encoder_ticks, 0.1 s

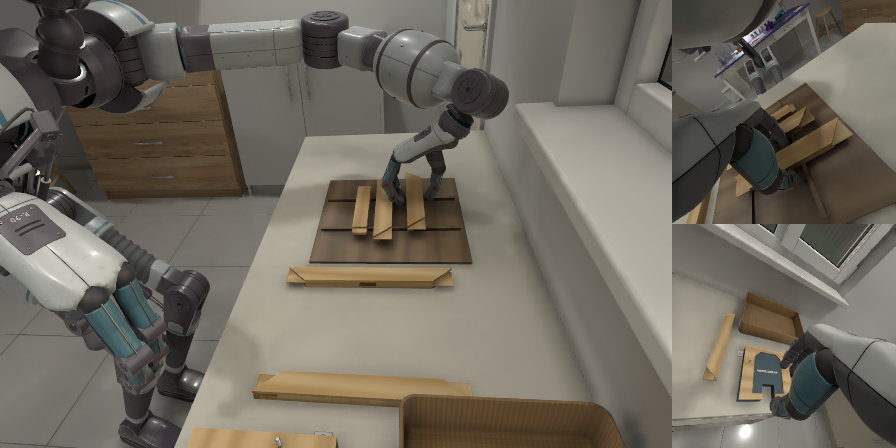R joints 89 94 -39 130 -108 76 -127, 586 -465 225, 0 0 -100, 97 -25 0, 54, tips 21 21 153, 30 95 155, 6 96 155. L joints 123 30 -96 67 119 -108 -130, 782 185 39, 0 0 -100, 98 19 0, 44, tips 21 -26 153, 29 -90 155, 5 -90 155. Torso joints 291. Camera 902 -680 548, -28 78 -55, 96 28 -9
3064,3123,1601,3521,821,2917,601,54,21,21,153,30,95,155,6,96,155,3451,2390,957,2808,3401,823,571,44,21,-26,153,29,-90,155,5,-90,155,291

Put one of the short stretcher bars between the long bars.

3064,3122,1601,3521,821,2918,601,54,22,20,153,30,94,155,6,96,155,3450,2389,957,2807,3400,824,570,43,21,-27,153,29,-89,155,5,-89,155,291
